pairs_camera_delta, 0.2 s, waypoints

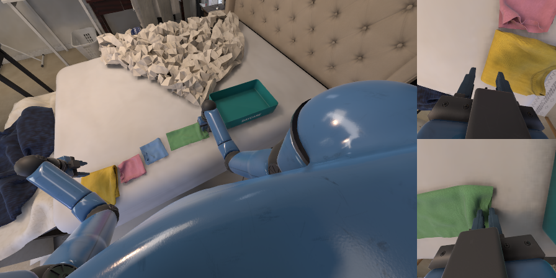R -27 -71 930, -13 44 89, 92 -29 28, 14. L -635 155 710, -3 27 96, 42 88 -23, 48. Base. Camera 809, 0 -48 -88

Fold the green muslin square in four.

R: position x=-4 y=+3 z=+1 rotation rx=-0.2 ry=-0.3 rz=+0.2 grip=-5 | L: position x=+0 y=+0 z=+0 | base forward=+0 left=+0 turn_left=-0.1
